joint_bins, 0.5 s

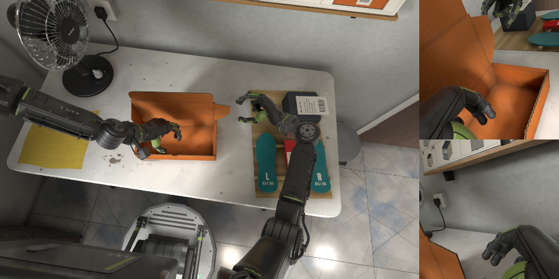R joints 21 28 2 69 95 -67 -25, 540 -250 140, 0 82 -57, 95 18 27, 41, tips 15 19 124, 23 75 125, 6 75 125, -10 40 66, -21 39 59. L joints 89 21 -132 106 14 -29 112, 411 -26 79, -12 -25 -96, -83 55 -4, 47, tips 15 -15 124, 24 -78 125, 6 -78 125, -10 -40 66, -21 -39 60. Torso joints 453. Base. Camera 173 -187 809, 35 4 -94, 14 -99 1

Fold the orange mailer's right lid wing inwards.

149 108 119 95 122 144 151 109 128 128 128 128 128 128 128 128 128 128 128 128 128 128 128 108 107 128 86 159 142 75 127 128 128 128 128 128 128 128 128 128 128 128 128 128 128 128 130 128 128 128
